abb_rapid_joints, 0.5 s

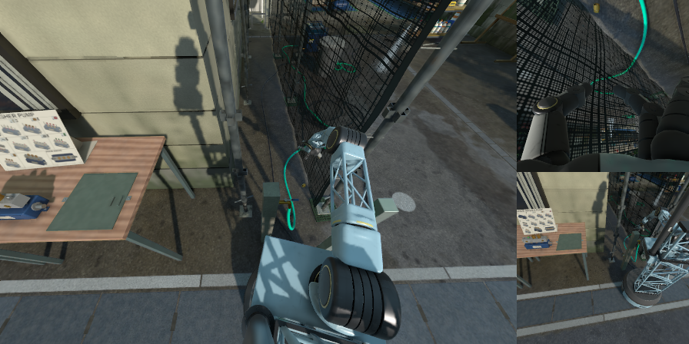R joints 1 84 11 56 -66 24 -2, 1013 -1 570, 45 -22 -86, 52 85 6, 37, tips 0 -31 176, 30 124 157, 0 29 178, -30 125 157. Torso joints 484. Base. Camera 10 220 1625, 56 13 -82, 23 -97 0
MoveAbsJ [1.3,84.4,11.1,56.2,-66.4,24.3,-2.2], vmax, fine, tool0;
g_MoveTo 36.7;
Set_thumb [0.0,-31.1,176.1];
Set_index [30.3,124.5,157.2];
Set_middle [0.0,28.9,178.3];
Set_ring [-30.3,124.8,156.9];
Set_torso [484.4];
Set_base [0.0,0.0,0.0];

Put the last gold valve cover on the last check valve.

MoveAbsJ [1.2,85.6,11.2,55.5,-67.7,23.5,-0.7], vmax, fine, tool0;
g_MoveTo 37.3;
Set_thumb [0.0,-31.5,176.0];
Set_index [30.3,125.1,156.8];
Set_middle [0.0,28.7,178.2];
Set_ring [-30.3,124.6,156.9];
